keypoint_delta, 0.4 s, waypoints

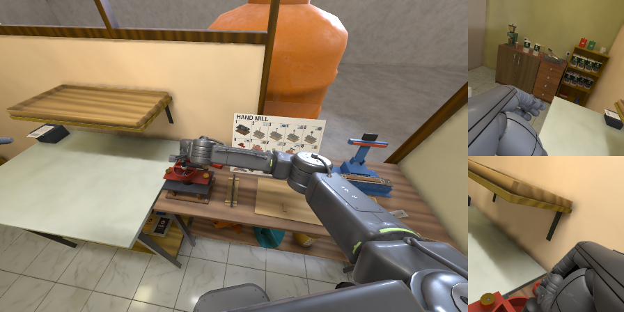R -204 441 426, -45 89 12, -28 -27 92, 0, tips 19 38 67, 14 41 105, 5 37 62, -9 34 56, -19 32 50. L -467 187 198, -36 56 74, 90 0 44, 81, tips 13 10 103, 18 -89 104, 3 -89 105, -11 -90 102, -24 -88 86. Base. Head -9 46. Camera 668, 0 72 70, 100 0 0

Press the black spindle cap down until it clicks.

R500513500t500500500i500498500m500500500r500500500l500500500 L500500500 B500500500
